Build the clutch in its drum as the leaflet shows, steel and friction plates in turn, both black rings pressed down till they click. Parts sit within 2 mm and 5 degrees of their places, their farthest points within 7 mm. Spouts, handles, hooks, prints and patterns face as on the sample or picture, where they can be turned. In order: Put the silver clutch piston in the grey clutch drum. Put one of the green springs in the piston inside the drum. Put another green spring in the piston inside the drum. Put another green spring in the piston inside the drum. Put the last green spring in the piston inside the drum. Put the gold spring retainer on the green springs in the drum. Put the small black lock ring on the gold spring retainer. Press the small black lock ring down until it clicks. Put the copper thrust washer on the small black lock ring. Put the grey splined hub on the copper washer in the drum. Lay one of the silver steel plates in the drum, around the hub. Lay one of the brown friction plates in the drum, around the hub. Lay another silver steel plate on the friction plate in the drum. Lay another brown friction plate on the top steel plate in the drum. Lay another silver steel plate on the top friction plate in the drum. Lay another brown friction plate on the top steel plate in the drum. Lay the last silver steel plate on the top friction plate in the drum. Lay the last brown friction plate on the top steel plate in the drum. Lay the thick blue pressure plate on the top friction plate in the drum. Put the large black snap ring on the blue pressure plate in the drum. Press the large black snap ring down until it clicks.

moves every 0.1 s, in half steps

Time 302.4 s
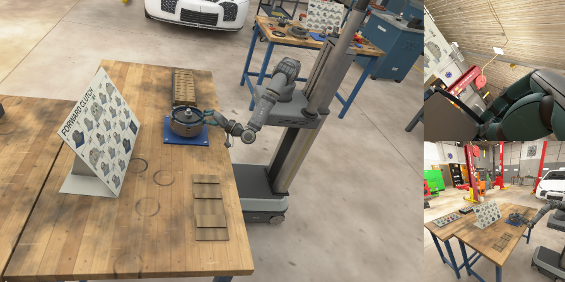C539 R519674499420546537457411517000t512530605i517542603m503543604e598620528

hold
hold
R497498505495500485500t500506499i500498499m500501500
R496498507487500471500t500502500i500499500
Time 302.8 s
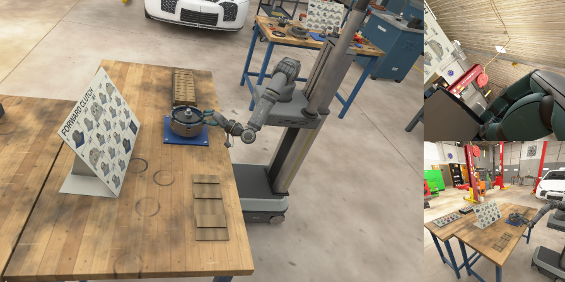C539 R518674499422550536453414519001t512529606i517542603m503543604e598620528

R493494508484500460500t500499500i500501500
R490492508482500459500i500501500m500501500
R489492507483500458500t500498499i500502500m500502500
R489492507481500458500t500498499i500503500m499503500
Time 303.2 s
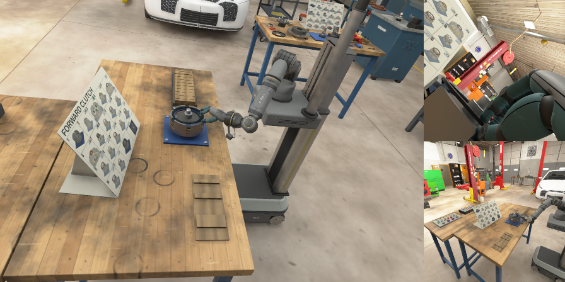C539 R518673500437572530433431527005t513527605i517544603m503545604e596609534

R489494507482500457500t500495500i500508501m499508501
R490494506481500458500t500492499i501514501m500511501
R492496505482500459500t500492499i502511502m501510501
R495498501482500459500m502506500
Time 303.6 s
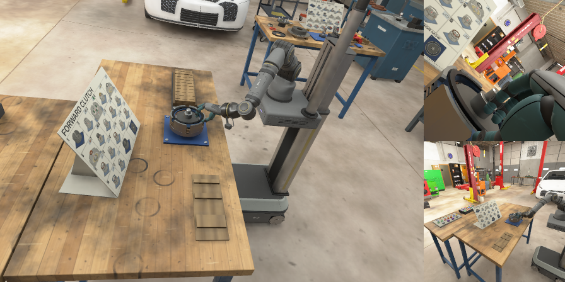C539 R517673501458588520419453534023t513520604i519556605m503555605e593601541

R496500502483500458500t500496499m502503500
R497498501481500458500t500499500m502502500
R496494502481500458500t500502500
R496486502481500461500t500503501
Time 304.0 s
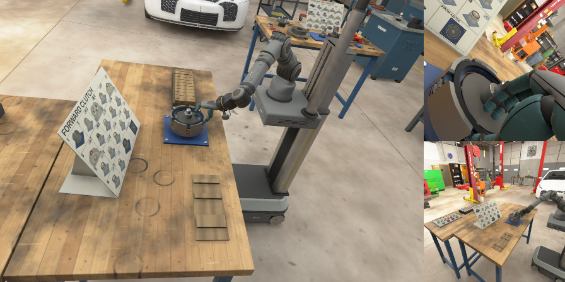C539 R517673500482598510410480538026t513519604i519557606m505558605e589598547

R495480504488500470500
R492472505491500480500
R481460512490502485500t500501500i501500500
R465450519489502484500
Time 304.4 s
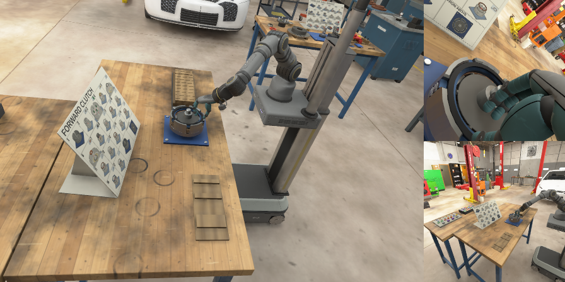C539 R516668501495600503408494539024t513521605i520557606m505558605e586596551

R444458527491502488500
R432478532495502492500
R437494528
R455500520
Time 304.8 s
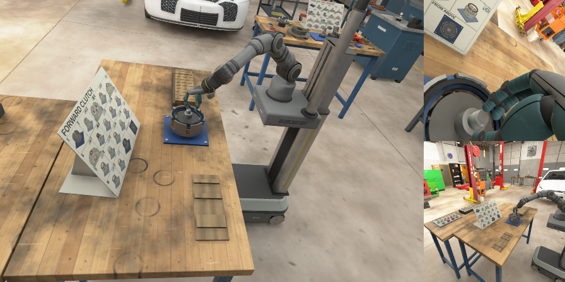C539 R505664506500600500409500541024t513521605i520557606m505558605e582598555

R477498512
hold
hold
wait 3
R500500500
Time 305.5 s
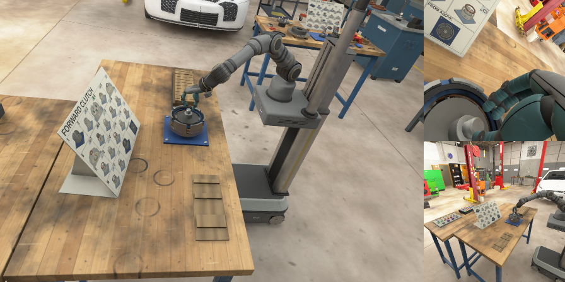C539 R503664507500600500409500541024t513521605i520557606m505558605e580599555

hold
R500500500
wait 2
Rt500498500i500503500
Rt500487502i500517500m500509501
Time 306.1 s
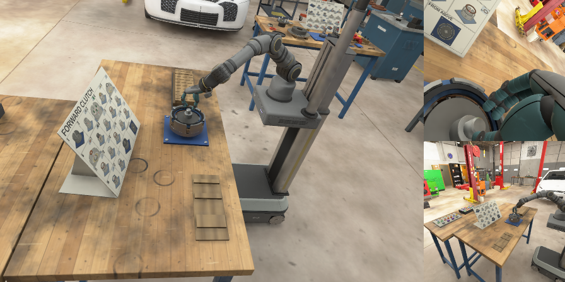C539 R503664506500600500409500541026t513520605i520559606m505558605e580599554

Rt499467497i499536494m500527498
Rt498457489i498543487m499542491
Rt499461484i497537484m498539488
Rt500476486m498529487
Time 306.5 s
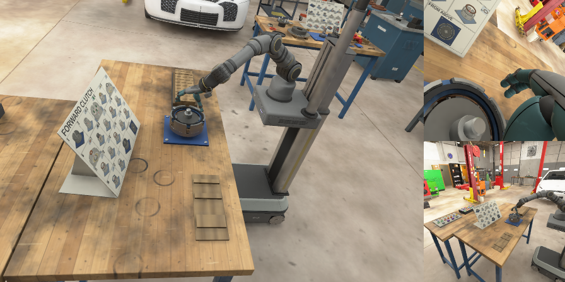C539 R503664506500600500409500541080t511476595i518605593m504600597e580599554

Rt502489491m499515491
hold
Rt501498498
R499502502t500504503i500495504m500495504
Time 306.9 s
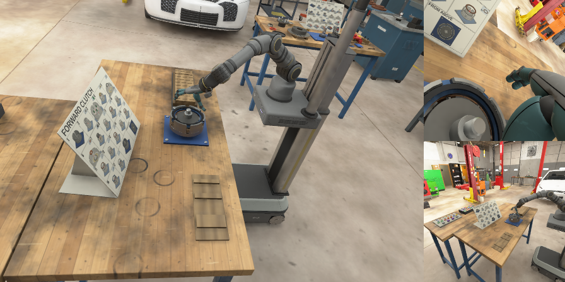C539 R503664506500600500409500541080t513469589i518610590m503611591e580599554

R499508502t500504504m500495504
R499516502i500495504m500495504
R499522502t500502502i500496503m500496503
R499526502t500502501
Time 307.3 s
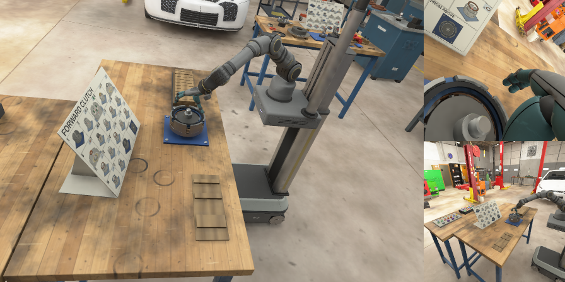C539 R503667506500600500409500541080t513474594i517604595m503604596e580600554

R499528502t500502501
R499528502t500499499
R499526502t500502501i500497502m500498501
R501526503t500500501i501500500m500501500
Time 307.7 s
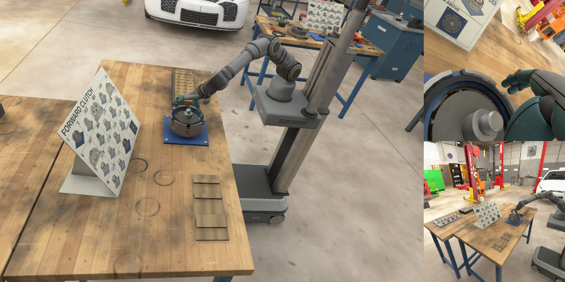C539 R503672506500600500409500541080t513475594i517602596m503602597e579602553

R501526503t500502501i500498501m500499500
R499526502t500499500i500501499m500501500
R499524502t500500499i500499500m500499500
R499522502t500503502i500498502m500499501
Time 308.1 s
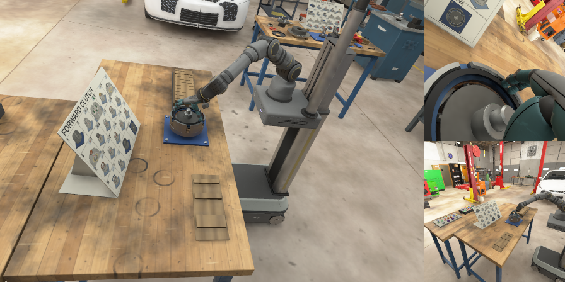C539 R503677506499600500409499541080t513475594i518601596m503603597e579603552

R501524503t500507504i500495503m500497501
R501528503
R499534502
R498536503t500507504
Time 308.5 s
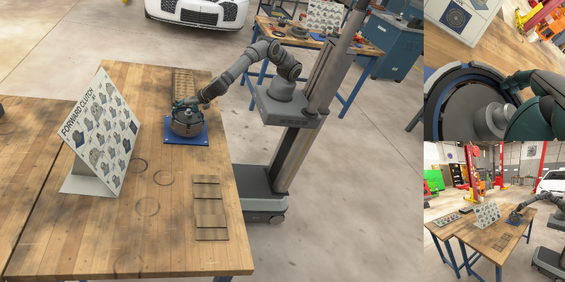C539 R503677506498600500409498540080t513476595i517600597m503604595e579604552

hold
R498530503t500507503i500497501
R498522503t500506503i500498501e490506508
R498512503t500505502m500497502
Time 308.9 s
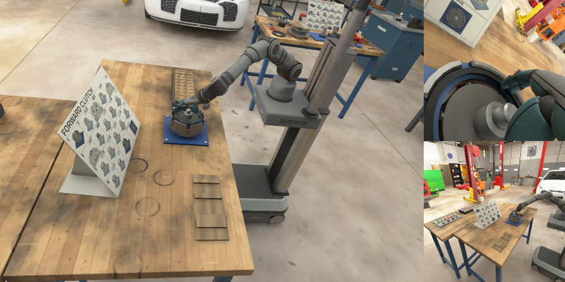C539 R503677506498600500409499540080t513477596i517600597m503604595e578604552

R498502503t500503501i500499500
R498490503t500502501i501500500m500498502
R498478503499500497500i500501500
R498462503t500499500
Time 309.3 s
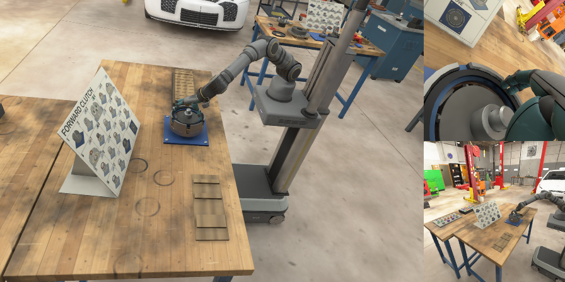C539 R503675506500600500409500540080t513478596i518601597m503602597e578603553

R499446502t500497499i500503499m500501500
R499444502
R501454503
R501472503
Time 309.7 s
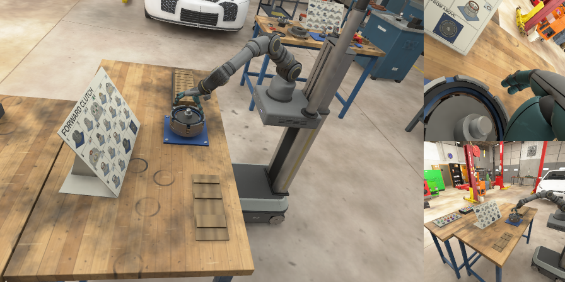C539 R503667506500600500409500540080t513476596i518603596m503603597e579600555

hold
hold
R499498502
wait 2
R499486502t500495496i500504496m500505496
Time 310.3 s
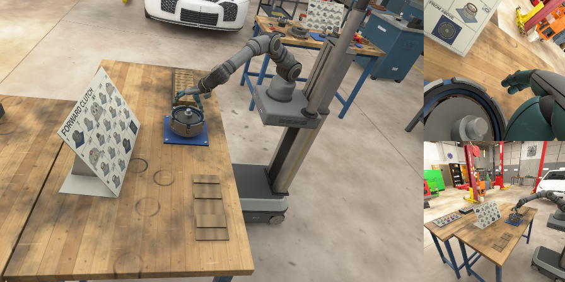C539 R503665506500600500409500540080t513476596i518603596m503603597e580600555

R502470504t500493494i500507494m500507494
R514440511
R531422523t500497496
R557418541
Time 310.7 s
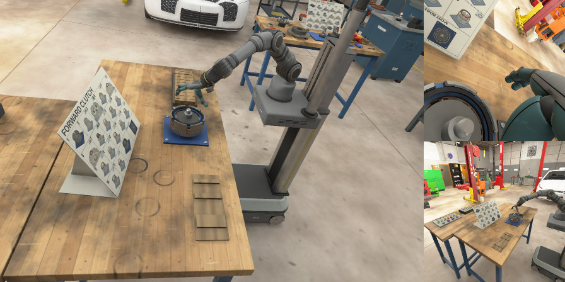C539 R505657508500600500409500540080t513469590i518609591m503610591e582595557

R578430556
R589444565
R587454561
R569466548
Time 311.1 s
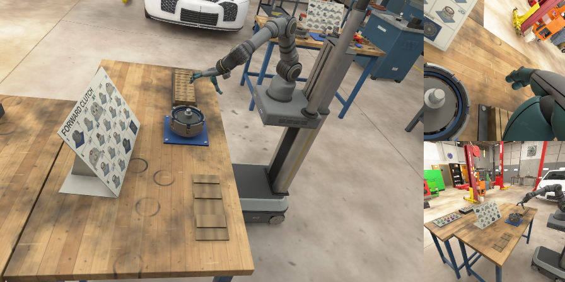C539 R520646517499600499408500540080t513469589i518610590m503610591e595581567

R547476535
R524488519
hold
hold
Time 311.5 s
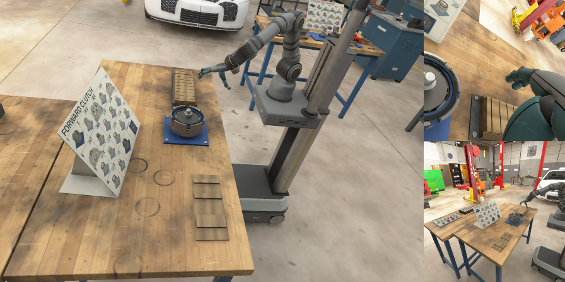C539 R526643521500600500408500540080t513469589i518610590m503610591e602577571

hold
hold
hold
hold
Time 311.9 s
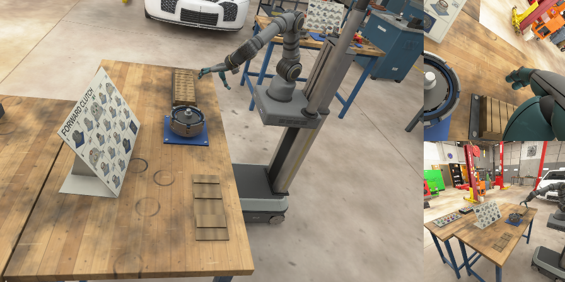C539 R526643521500600500409500540080t513469589i518610590m503610591e601577571

hold
hold
hold
hold
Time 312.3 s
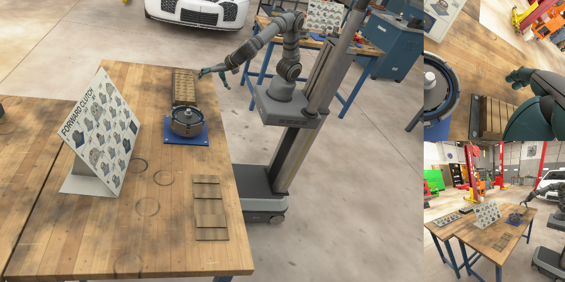C539 R526643521500600500409500540080t513469589i518610590m503610591e601577571

done
